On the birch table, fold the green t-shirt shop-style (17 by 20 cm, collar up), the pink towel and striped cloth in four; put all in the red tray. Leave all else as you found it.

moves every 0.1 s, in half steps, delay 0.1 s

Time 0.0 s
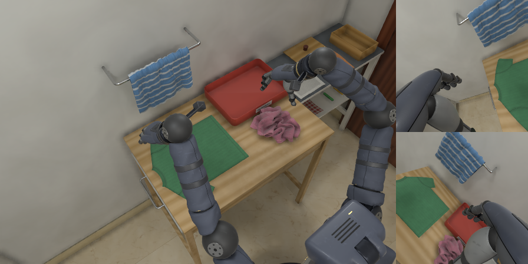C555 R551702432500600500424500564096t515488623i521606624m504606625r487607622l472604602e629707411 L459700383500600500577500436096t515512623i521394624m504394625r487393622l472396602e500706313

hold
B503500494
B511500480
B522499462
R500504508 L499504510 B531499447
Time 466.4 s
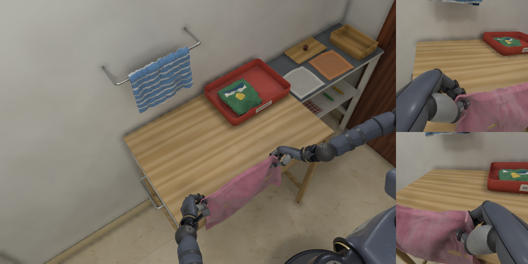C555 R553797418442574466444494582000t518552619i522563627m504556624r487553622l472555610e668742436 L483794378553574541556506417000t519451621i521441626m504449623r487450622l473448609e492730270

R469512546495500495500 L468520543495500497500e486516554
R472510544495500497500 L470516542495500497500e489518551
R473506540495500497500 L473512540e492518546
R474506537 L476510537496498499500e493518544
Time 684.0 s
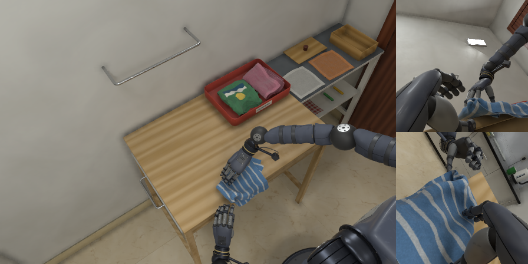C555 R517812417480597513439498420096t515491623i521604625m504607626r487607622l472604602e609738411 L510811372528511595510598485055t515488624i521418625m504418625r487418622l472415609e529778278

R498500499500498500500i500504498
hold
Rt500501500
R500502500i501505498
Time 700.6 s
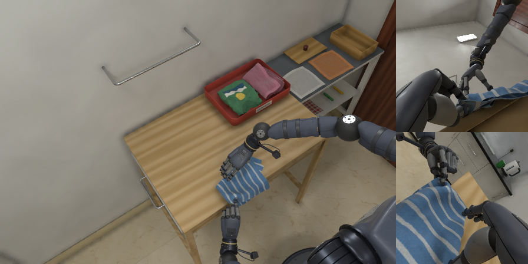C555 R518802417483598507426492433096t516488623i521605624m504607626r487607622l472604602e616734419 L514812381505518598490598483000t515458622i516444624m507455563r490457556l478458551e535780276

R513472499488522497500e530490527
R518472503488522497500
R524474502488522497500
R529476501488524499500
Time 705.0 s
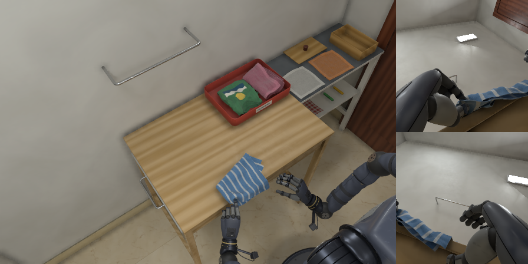C555 R562816402409512540492401511066t515507624i521588625m504587625r488588622l474586610e653776405 L514812381505518598490598483000t515458622i516444624m507455563r490457556l478458551e534780275

R490504499l499504499
R479510501t500501500r500499500l499503499e491512479
R473512501i500499500l499503499e486512474
R473510501e481508478
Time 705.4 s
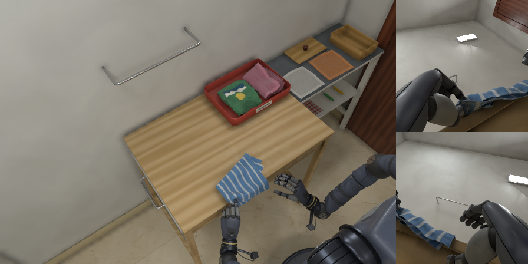C555 R559818402409512540492401511065t515507624i521587625m504587625r488588622l473589609e651777401 L514812381505518598490598483000t515458622i516444624m507455563r490457556l478458551e534780276

R472506503m500499500
R474506504r499499500l500499500
R474504504i500499500
R474502504r500499500
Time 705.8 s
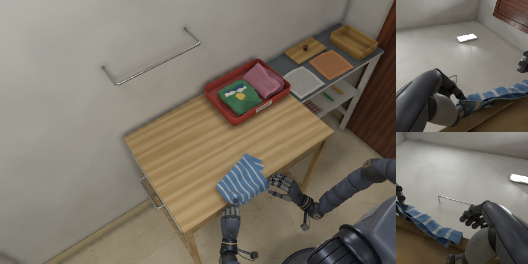C555 R552819403409512540492401511064t515507624i521586625m504587625r487587622l473588609e646778398 L514812381505518598490598483000t515458622i516444624m507455563r490457556l478458551e534780276

R470500504t500505500i500497500m500499500
R469500506t499500500i501500500m500499500r500499500
R472500505t500506500i500497500m500498500
R476500504t500500499i500499500m500499500r500499500l500499500
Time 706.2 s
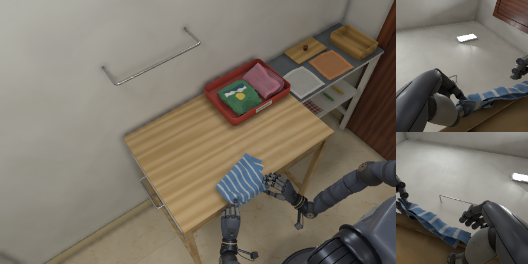C555 R546819405409512540492401511059t515511625i521584625m504585625r487586622l473588609e641778395 L514812381505518598490598483000t515458622i516444624m507455563r490457556l478458551e534780276

R483500502t500499500m500499500r500499500
R490500499t500499500r500498500l500498500
R494498498i500499500m500498500r500498500l500498500
R498494499t500503500i500497500m500496500r500496500l500497500
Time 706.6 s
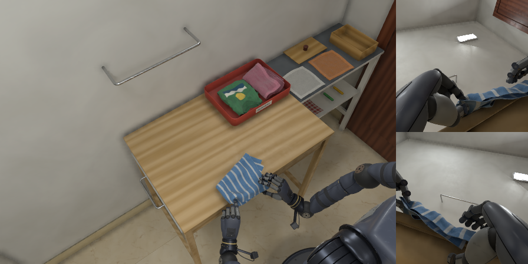C555 R544819405409512540492401511059t515510624i521584625m504584625r487584622l473586609e638778393 L514812381505518598490598483000t515458622i516444624m507455563r490457556l478458551e534780276

R501492498t501510500i500495500m500497500r500497500
R501492498t500503500i500497500m500497500r500497500l500497500
R501490498t500507500i500496500m500497500r500498500
R501490498t501516497i500490499m500493499r500493500l500493500
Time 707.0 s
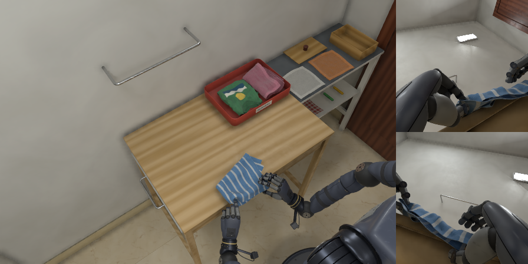C555 R544818404409512540492401511049t515516624i521579625m504580626r487581622l473582609e639777395 L514812381505518598490598483000t515458622i516444624m507455563r490457556l478458551e534780276

R501492498t500502500i500498500m500499500r500494500l500495500
R502492499t500509498i500494499m500496499r500492500l500493500
R503492497t499493501i500502500m500499500r500499500l499500500
R503492495t499497501i500499500m500496500r500499500l500499500
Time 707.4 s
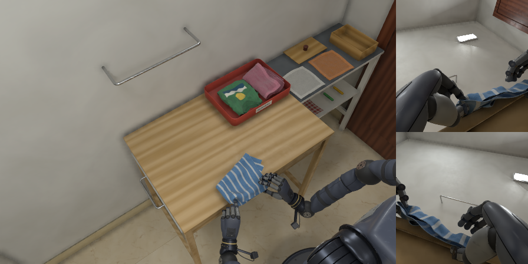C555 R544816403409512540492401511037t515523624i521573625m504576625r487574622l472576609e641777397 L514812381505518598490598483000t515458622i516444624m507455563r490457556l478458551e534780276

R503492495t500500501i500499500m500499500r500497500l500497500
R503492497t500501500i500498500m500498500r500498500l500498500
R503492497t501507499i500497500r500496500l500496500
R503494497t501516496i500492499m500495499r500497500l500496500
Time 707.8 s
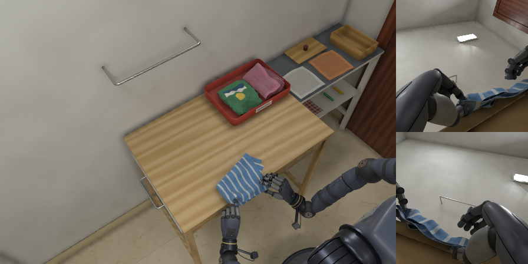C555 R545814403409512540492401511034t515524624i521572625m504574625r487571622l472574609e642776399 L514812381505518598490598483000t515458622i516444624m507455563r490457556l478458551e534780276

R503494497t500501500i500501500m500500501l500497500
R503492497t500510498i500495499m500496499r500497500l500497500
R503492497t499493502i500500501m500498501r500499500l500499500
R502492499t500503500i500497500m500498500r500498500l500498500
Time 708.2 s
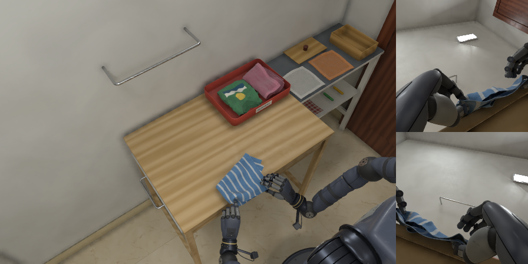C555 R546813402409512540492401511023t515531623i521567625m504570625r488568622l472570609e643776400 L514812381505518598490598483000t515458622i516444624m507455563r490457556l478458551e534780276

Rt502515495i500491498m500495499r500498500l500497500
R500498500t500496501i500501500m500498500r500501500l500501500
Ri500503501
hold
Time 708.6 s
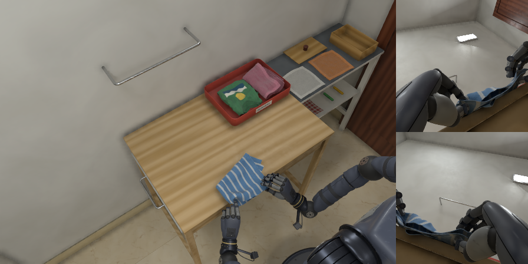C555 R546812402409512540492401511020t515531623i521566625m504567625r488568622l472570609e643776400 L514812381505518598490598483000t515458622i516444624m507455563r490457556l478458551e534780276

hold
hold
hold
R500502500t500504500i500499500m500499500r500494500l500494500
R501502498t501515496i500493498m500497499
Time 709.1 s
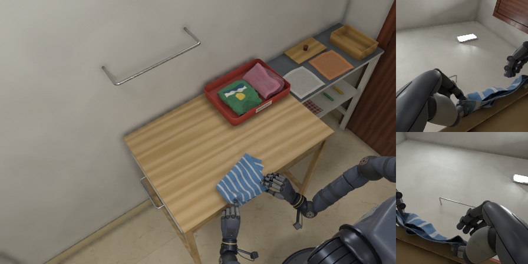C555 R545812402409512540492401511026t515527624i521568625m504568625r488567622l472569609e643776400 L514812381505518598490598483000t515458622i516444624m507455563r490457556l478458551e534780276

R501502498t500505500i500495500m500495500
R501502498t500502500r500495500l500495500
Rt500498502i500498501m500496501r500496500l500495500
R501502498t500501501i500496500m500495500r500495500l500495500
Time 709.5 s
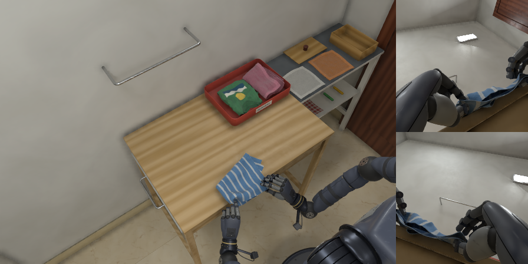C555 R546813402409512540492401511014t515533624i521563625m504563625r487560622l472562609e643776400 L514812381505518598490598483000t515458622i516444624m507455563r490457556l478458551e534780276

R501504498t500503500i500495500m500495500r500495500l500495500
Rt500504500i500495500m500495500r500495500l500495500
Rt500505500i500495500m500495500r500495500l500495500
Ri500495500m500495500r500495500l500495500
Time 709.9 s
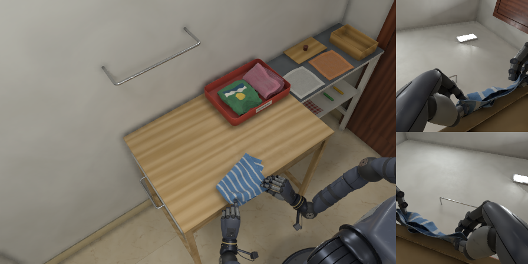C555 R546813401409512540492401511005t515537624i521557625m504556626r487554622l472556609e643776399 L514812381505518598490598483000t515458622i516444624m507455563r490457556l478458551e534780276

Rt500504500i500495500m500495500r500495500l500495500
Rt500505500i500495500m500495500r500494500l500495500
Rt500506500i500494499m500494500
Rt500508499i500493498m500494499
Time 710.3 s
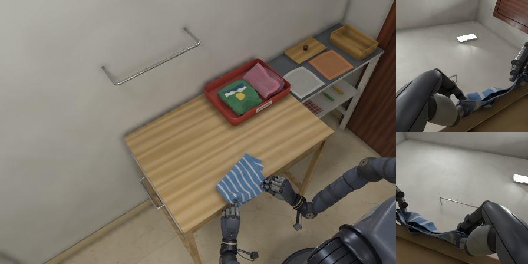C555 R546813401409512540492401511000t515538626i521553626m504552627r487547622l472550609e643776399 L514812381505518598490598483000t515458622i516444624m507455563r490457556l478458551e534780276

Rt501514495i499492497m500495497
Rt503531486i498483493m501491494
Rt506545474i497475488m502487492
Rt507546472i497473486m502486492
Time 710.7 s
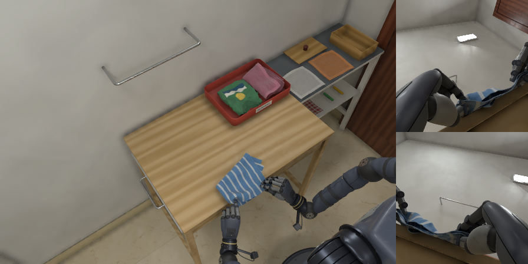C555 R546813401409512540492401511000t515541625i521553626m503550625r487547622l472549609e643776399 L514812381505518598490598483000t515458622i516444624m507455563r490457556l478458551e534780276

Rt507545472
Rt507543473
Ri496472486
L500498500
R499492502498500499500 L499494502501500496500
R498480506497500497500 L498490501500500492500
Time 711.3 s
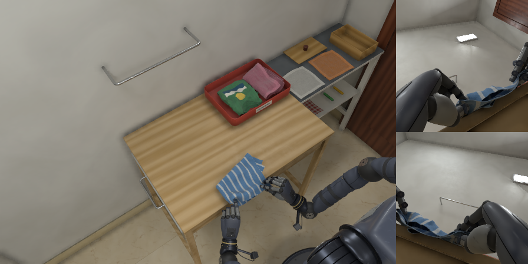C555 R545813401409512540492401512000t515543625i522553626m502549625r487547622l472549609e643776400 L514811381505518598491598483000t515458622i516444624m507455563r490457556l478458551e534780275

R498472508495500495500t507544473 L499486502501500490500
R500470508493502494500 L499484502501500488500
R500468506493502496500 L498482501499500487500
R498466506493500496500 L498480501497500487500
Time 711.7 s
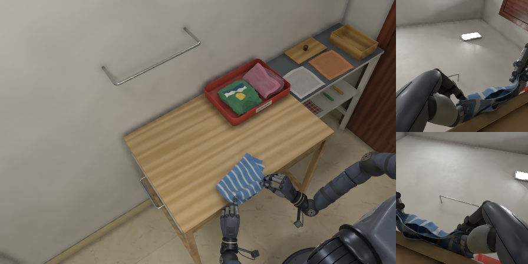C555 R545808403410517540489402516000t515543625i522553626m502549625r487547622l472549609e647773406 L514809382507517598499599483000t515458622i516444624m507455563r490457556l478458551e534779274

R497464505493500494500 L498478501497502487500
R498462506491502494500e515480531 L497474503498502485500
R500458508489502493500e515478531 L497470503496502484500
R500458508487500493500e519476530 L497468503494502484500
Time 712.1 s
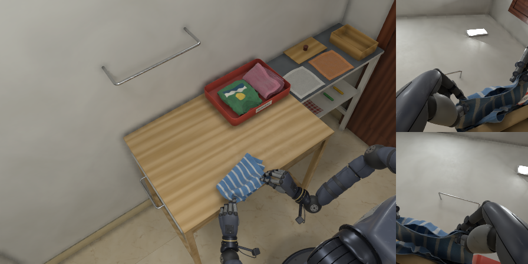C555 R545799404411524539484404523000t515543625i522553627m502549625r487547622l472549609e651769412 L513803382510519598510597480000t515458622i516444624m507455563r490457556l478458551e533778270

R500452508486500490500e521476528 L497462505491502485500
R500450506486502490500e521476528 L495454505488502484500
R502448509484502490500 L497448505486504484500
R502448507483500487500 L496442507483506485500
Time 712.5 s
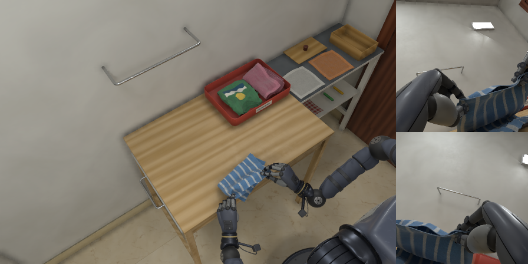C555 R545790406413533537479408532000t515543625i522553627m502549625r487547622l472549609e655764418 L512795383514525596520594473000t514458622i516444624m507455563r490457556l478458551e529772264

R500444508481500487500 L498438508481508485500
R500444506481502487500 L498434508482510483500
R501444504481502485500e508470525 L498436506482510483500
R501446502481502485500e504466526 L498438506482508481500
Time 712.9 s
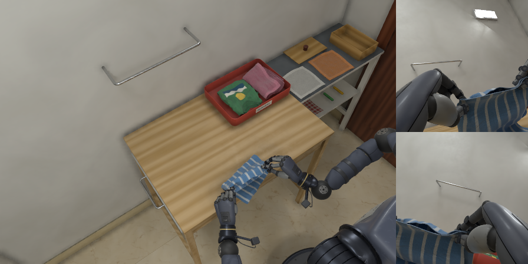C555 R545778407418548532469417546000t515543624i522553627m502549625r487547622l472549609e659758423 L512781385525537590529586457000t514458622i516444623m507455563r490457556l478458551e520762258

R503448503481502485500e500466525 L499444502482508481500
R506450502479502484500 L502446501482508481500
R504452499481502485500 L502448501483508479500t507463478
R504454499481502485500 L502450501483506479500
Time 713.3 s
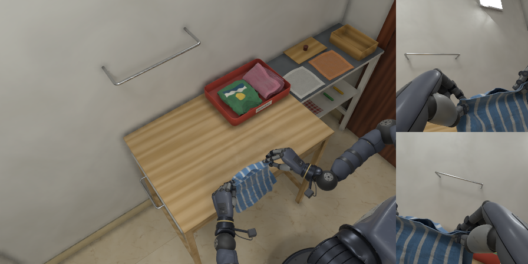C555 R546769407424560525462427557000t515544624i522554627m502549625r487547622l472549609e658752428 L513771385534543583537576446000t514458622i516444623m507455563r490457556l478458551e511750256

R504458499481502485500 L504454499484506481500i507534479
R507460498483502485500e489464520 L507458498484506481500
R507462498483500487500 L505462497484506483500
R505466497485500488500 L505464497486504484500
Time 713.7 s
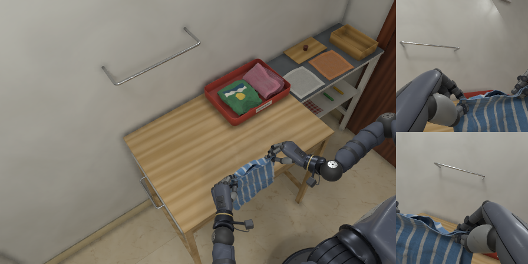C555 R548759406432571516455441567000t515544624i522554627m502549625r487547622l472549609e656745431 L514761384546548575545561434000t514458623i517444624m507455563r490457556l478458551e505737255

R505470497485500488500 L505466495487502486500
R505472495486500490500 L506470493487502486500
R506474493488500491500 L506474493487502488500
R506478493488500491500 L506476493488502489500
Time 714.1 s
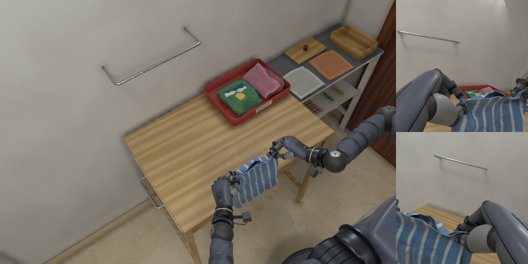C555 R549754405437577510451451572000t515544624i522554627m502549625r487547622l472549609e654741433 L515755383551550570549550429000t514458623i517445623m507455563r490457556l478458551e501726255

R506480493489500493500 L504478493490502489500
R506482493491500494500e492482506 L504482493492502490500
R506484493491500494500e492480506 L506484493492502492500
R504486493491500494500 L506484493492502492500
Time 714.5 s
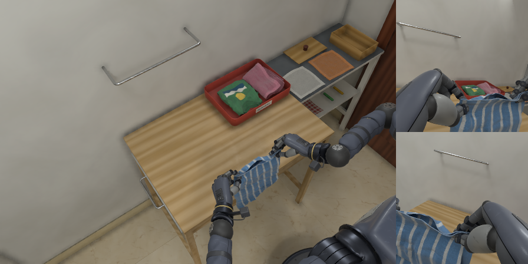C555 R550750404441581504448459575000t515544624i522554627m502549625r487547622l472549609e653737434 L517751381556551566551541425000t514459623i517445623m507455562r490457556l478458551e499716255

R503488495491500496500 L506486493492502492500
R505488495493500496500 L505488495493500494500
L503492497
R501496498499500498500
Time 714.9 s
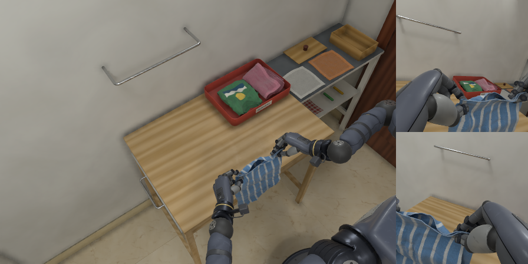C555 R551748402444583499447465577000t515544624i522554627m502549625r487547622l472549609e652735435 L518748380559551563552535422000t514459623i517445623m507455562r490457556l478458551e499713254

R500500500
hold
hold
hold
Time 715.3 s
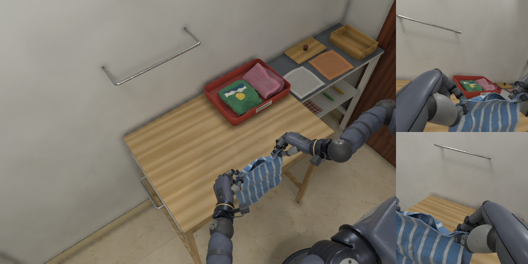C555 R551748402444583499447466578000t515544624i522554627m502549625r487547622l472549609e652735435 L518748380559551563553535422000t514459623i517445623m507455562r490457556l478458551e499713254

hold
hold
hold
R501508498 L502508499499500498500
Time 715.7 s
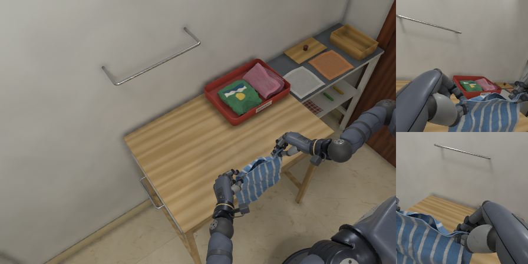C555 R551748402444583499447466578000t515544624i522554627m502549625r487547622l472549609e652735435 L518748380559551563553535422000t514459623i517445623m507455562r490457556l478458551e499713254

R503516497498500499500 L503516497
R503522497 L503520497498500499500
R503522497498500499500 L503520497498500499500
R503522497497500497500 L503522497496500499500
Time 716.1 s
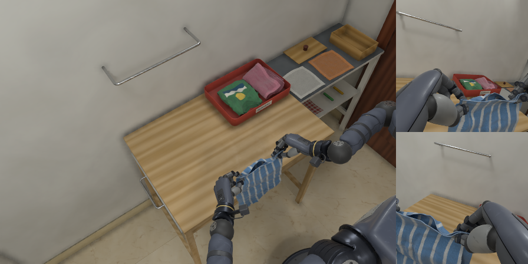C555 R552752401445583498447467578000t515544624i522554627m502549625r487547622l472549609e653738434 L518752379559551562553533422000t514459623i517445623m507455562r490457556l478458551e499714254

R503524497 L503524497496500499500
R503526497e505508497 L503526497497500497500
R503528497496500499500 L503528497e499510504
R501530496497500497500e504506499 L503530497498500499500e499514504
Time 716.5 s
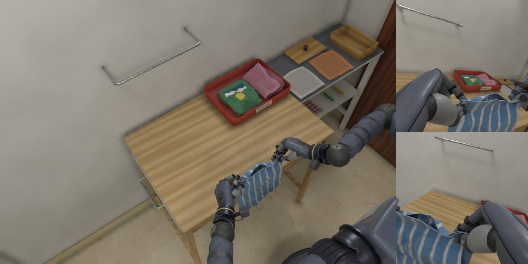C555 R552757401446584497447469578000t515544624i522554627m502549625r487547622l472549609e654740433 L519757378560552561554531421000t513459623i517445623m507455562r490457556l478458551e499715255

R501532496497500497500e506514493 L502534499496500499500e499518504
R501534498497500497500e508518492 L502534499497500497500
R502542499e510522492 L502542499495500497500
R499542502497500497500e510518492 L500544500
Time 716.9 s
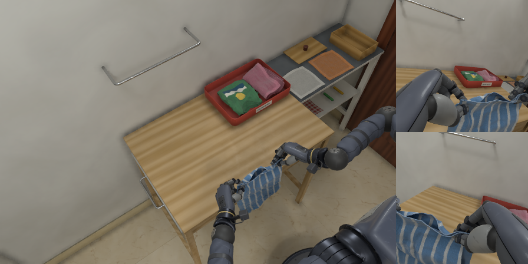C555 R552764400447585494446472579000t515544624i522554627m502549625r487547622l472549609e655744432 L519764378561552560554528421000t513459623i517445623m507455562r490457556l478458551e499720256

R499544502e510518492 L497546503496500499500
R499548504496500499500e511520490 L499548504497500497500
R497552505496500499500e511520490 L497550505497500497500
R494552507495500497500 L496550507495500497500
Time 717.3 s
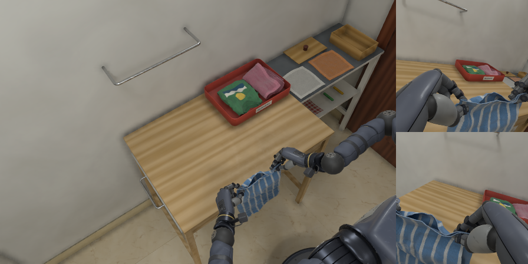C555 R552775401449585492446475580000t515544624i522554627m502549625r487547622l472549609e658748430 L519776379562553558555525420000t513459623i517445623m507455562r490457556l478458551e499727258

R494550509495500497500 L496550509495500497500
R490546516495500497500 L490548516494500498500
R485546525495500497500 L486546523494500498500
R477544533493500494500e494500500 L477544531493500496500
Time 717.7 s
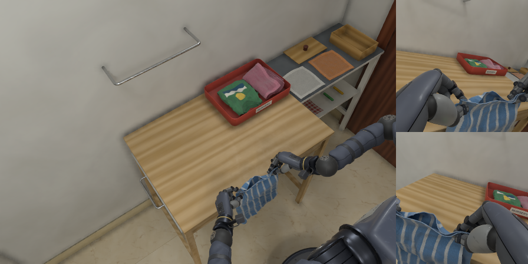C555 R550784403451586489445479581000t515544624i522554627m502549625r487547622l472549609e659751428 L517785381563554556555521419000t513459623i517445623m507455562r490457556l478458551e498733264

R473542538493500494500e487496501 L474542537491500496500
R470536542493500496500e485494502 L470536542490500497500
R470530544493500496500e483492502 L470530544490498497500
R470524544493500494500e479490503 L470526544490498497500
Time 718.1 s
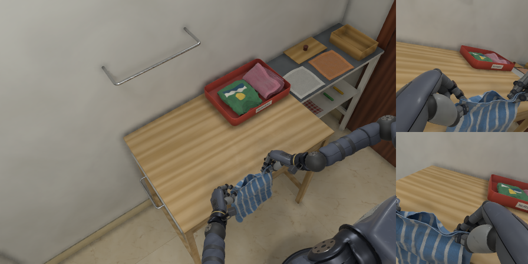C555 R545793411454587484444485582000t515544624i522554627m502549625r487547622l472549609e656750428 L512793389564555553555515418000t513459623i517445623m507455562r490457556l478458551e495735275

R470520544493500494500e477488502 L470522544490500497500
R469518546491502494500e474486504 L470518544490500499500
R469514546491502496500e472484503 L469514546490500499500t508462477i507534479
R470512544493500496500e472484503 L470512544490498499500
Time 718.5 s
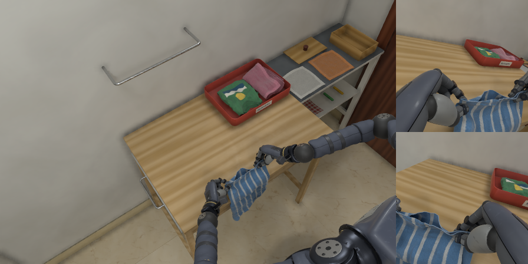C555 R538798421457588479444493583000t515544624i522554627m502549625r487547622l472549609e650747429 L506798399565558549556508417000t513459623i517445623m507455562r490457556l478458551e491734288

R472510542495500497500e473486501 L470510542491498502500
R473508540497500497500e473488499 L473508538493500502500
R475506539499500498500e473488499 L476506537493500502500
R476506535499500498500e476488498 L478504536
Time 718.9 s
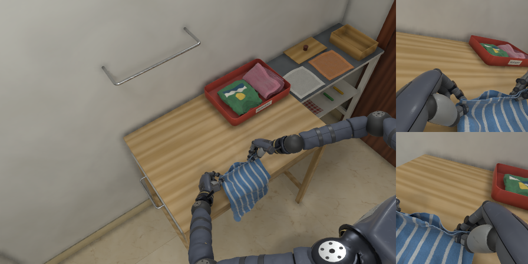C555 R532800430460588476444497583000t515544624i522554627m502549625r487547622l472549609e645744429 L500800407565561546556503417000t513459623i517445623m507455562r490457556l478458551e490731299

R479506534e476490496 L479504534495500503500
R480504530498500499500e476490496 L479504532
R482504528 L480504530497500503500
R483502526 L483506526498498501500
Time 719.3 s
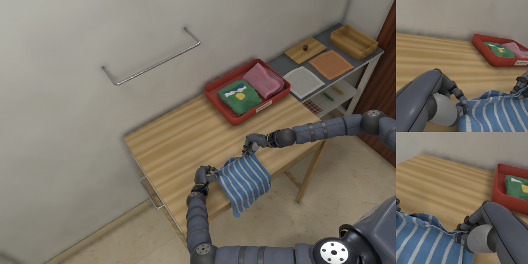C555 R528801436461588474443499582000t515544624i522554627m502549625r487547622l472549609e640742428 L495801414564563544556502417000t513459623i517445623m507455562r490457556l478458551e491731308

R483502525 L485502525498498501500
R484502523498500499500 L488502522498500501500
R488502524 L486500521498500501500
R489500520500502500500 L487500519498500501500
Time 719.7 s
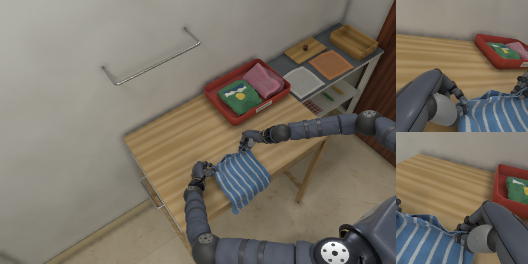C555 R524802442461588474443500583000t515544624i522554627m502549625r487547622l472549609e635741427 L492802420563564543556501417000t513459623i517445623m507455562r490457556l478458551e492730315

R489500518 L489500520
R489500518 L489500518498500501500
R490498516 L490500516
R493498511 L493498511
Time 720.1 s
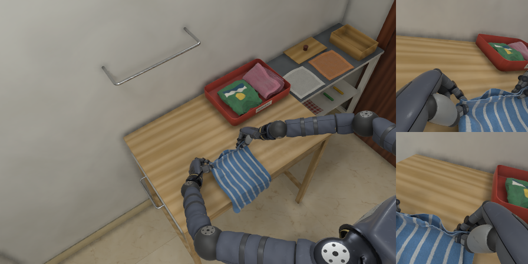C555 R522802446461588474444499583000t515544624i522554627m502549625r487547622l472549609e632740426 L489802424563565542556500417000t513459623i517445623m507455562r490457556l478458551e493730320

hold
hold
hold
hold
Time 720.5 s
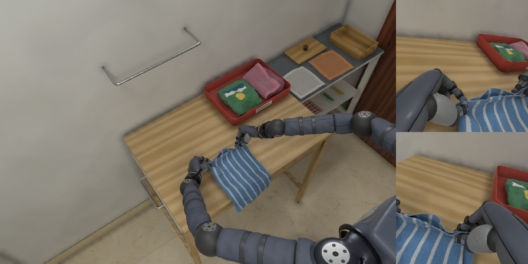C555 R521802447461588474444499583000t515544624i522554627m502549625r487547622l472549609e632740426 L489802425563566542556500417000t513459623i517445623m507455562r490457556l478458551e493730320

hold
hold
hold
hold
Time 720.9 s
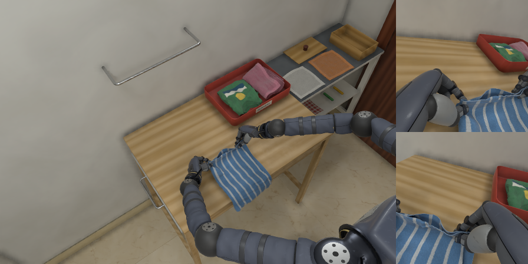C555 R521802447461588474444499583000t515544624i522554627m502549625r487547622l472549609e632740426 L489802425563566542556500417000t513459623i517445623m507455562r490457556l478458551e493730320

hold
R494498507 L496498507
R490494514 L490494514
R493488511 L493488511501500502500
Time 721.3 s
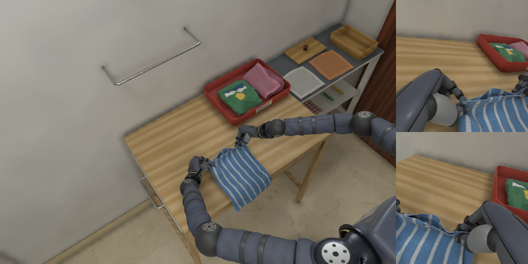C555 R520801448461588474444499583000t515544624i522554627m502549625r487547622l472549609e630740426 L488801426563565542556500417000t513459623i517445623m507455562r490457556l478458551e493730322

R499482502504500501500 L500484500503500505500
R506476493507500504500e517490513 L506478493507500506500
R509472488509500506500e521492516 L507472489508500508500
R510476486511500507500 L510476486508500508500
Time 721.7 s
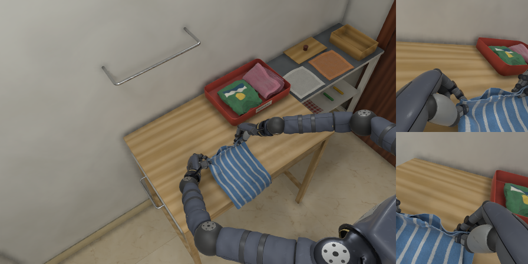C555 R521797448459588477444495583000t515544624i522554627m502549625r487547622l472549609e633738428 L488798426560566545556505417000t513459623i517445623m507455562r490457556l478458551e492728318

R510482484511500507500 L510480486508500508500
R513486481511498507500 L513486483510500509500
R516488479511500507500 L516484479512500509500
R517488475512500509500 L519486476512500509500
